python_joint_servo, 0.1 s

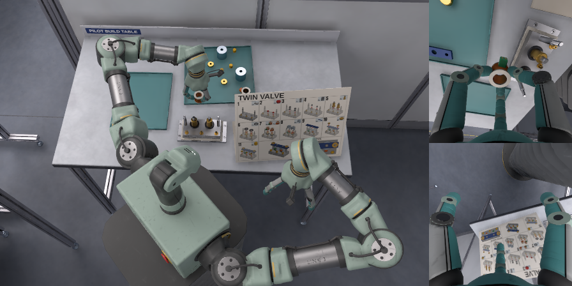R joints 105 37 -77 127 -110 124 139, 356 -140 289, 0 0 -100, 0 100 0, 142, tips 0 -82 147, 71 41 147, -71 41 147. L joints 115 71 -123 114 -115 93 -73, 408 399 133, 0 0 -100, 7 -100 0, 32, tips 0 23 146, 21 -13 146, -21 -12 146. Torso joints 436. Base. Camera -85 -329 1436, 28 36 -89, 77 -64 -2
right.servo_j([1.833, 0.650, -1.346, 2.209, -1.928, 2.170, 2.431])
right.gripper.move(0.142)
right.move_thumb(0.000, -0.082, 0.147)
right.move_index(0.071, 0.041, 0.147)
right.move_middle(-0.071, 0.041, 0.147)
left.servo_j([2.003, 1.237, -2.144, 1.998, -2.003, 1.631, -1.273])
left.gripper.move(0.032)
left.move_thumb(0.000, 0.023, 0.146)
left.move_index(0.021, -0.013, 0.146)
left.move_middle(-0.021, -0.012, 0.146)
torso.move(0.436)
base.move(0.000, 0.000, 0.000)

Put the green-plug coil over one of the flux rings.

left.servo_j([2.052, 1.251, -2.174, 2.075, -2.005, 1.643, -1.717])
left.gripper.move(0.017)
left.move_thumb(0.000, 0.009, 0.140)
left.move_index(0.004, -0.004, 0.137)
left.move_middle(-0.004, -0.002, 0.137)
